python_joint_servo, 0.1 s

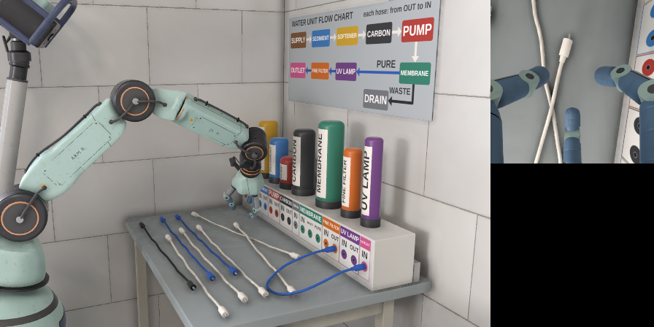R joints 3 29 77 37 62 -2, 586 96 87, 10 51 -85, 95 -30 -7, 50, tips 0 -34 147, 28 17 147, -28 17 146. Torso joints 128. Base. Camera 4 -1270 523, 39 90 -20, 92 -39 0
arm.servo_j([0.059, 0.506, 1.352, 0.640, 1.085, -0.037])
arm.gripper.move(0.050)
arm.move_thumb(0.000, -0.034, 0.147)
arm.move_index(0.028, 0.017, 0.147)
arm.move_middle(-0.028, 0.017, 0.146)
torso.move(0.128)
base.move(0.000, 0.000, 0.000)

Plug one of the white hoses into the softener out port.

arm.servo_j([0.024, 0.559, 1.321, 0.639, 1.098, -0.123])
arm.gripper.move(0.051)
arm.move_middle(-0.029, 0.018, 0.146)
